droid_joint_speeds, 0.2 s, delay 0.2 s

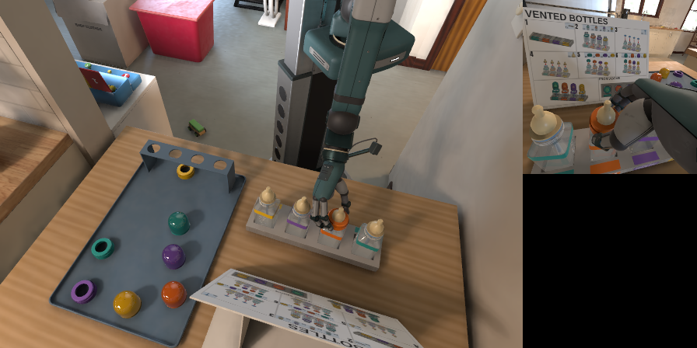R joints 38 40 126 -35 49, 508 -303 128, 55 15 -82, 26 -96 0, 49, tips 15 16 124, 22 80 125, 4 79 125. Torso joints 708. Base. Camera 773 -640 812, -54 26 -80, 42 91 2

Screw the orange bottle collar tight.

[-0.06, -0.22, -0.37, 1.18, -1.40, 0.41, 0.001, -0.005, 0.000, 0.000, 0.007, 0.000, 0.000, 0.006, 0.000, -0.001, 0.000, 0.000, 0.00]
